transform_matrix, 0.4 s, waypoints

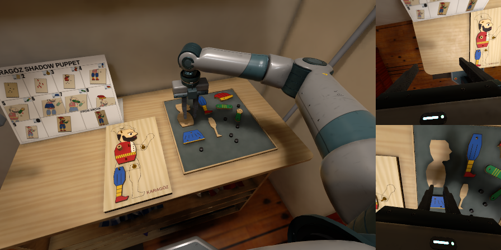R 630 -173 72, -1 0 -100, -8 -100 0, 30. L 529 410 296, 0 0 -100, 0 -100 0, 128. Base. Head -16 49. Camera 131 -20 602, 63 -18 -75, -28 -96 0
right matrix: 0.996 -0.085 -0.007 0.630 -0.085 -0.996 0.005 -0.173 -0.007 -0.004 -1.000 0.072; gripper: 0.030
left matrix: 1.000 0.000 -0.002 0.529 0.000 -1.000 0.000 0.410 -0.002 0.000 -1.000 0.296; gripper: 0.128
base: 0.000 0.000 0.000
head: -0.279 0.849

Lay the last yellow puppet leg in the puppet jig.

right matrix: 0.996 -0.086 0.000 0.699 -0.086 -0.996 0.002 -0.267 -0.001 -0.002 -1.000 0.060
